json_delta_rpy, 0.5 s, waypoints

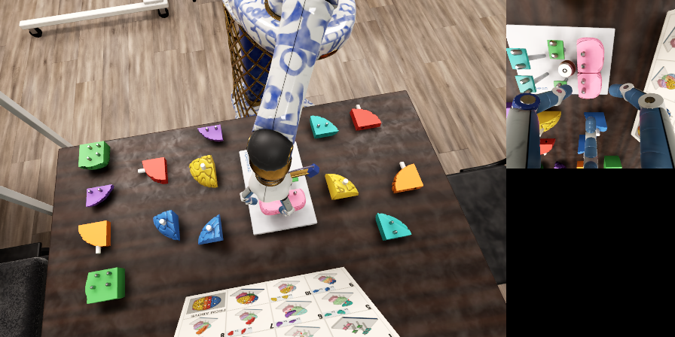R 542 -309 892, 3 1 -100, 72 -69 1, 64, tips 0 -40 146, 35 20 146, -35 21 147. Base. Camera 718 -415 1566, -36 14 -92, 43 90 -3

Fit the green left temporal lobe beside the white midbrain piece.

{"arm": {"position": {"x": 0.1, "y": 0.0, "z": 2.7}, "rotation": {"roll": 0.1, "pitch": 0.1, "yaw": 0.0}, "thumb": {"thumb_x": 0.0, "thumb_y": -0.1, "thumb_z": 0.0}, "index": {"index_x": 0.2, "index_y": 0.2, "index_z": 0.0}, "middle": {"middle_x": 0.1, "middle_y": -0.1, "middle_z": 0.1}}, "base": {"forward": 0.0, "left": -2.3, "turn_left": 0.0}}
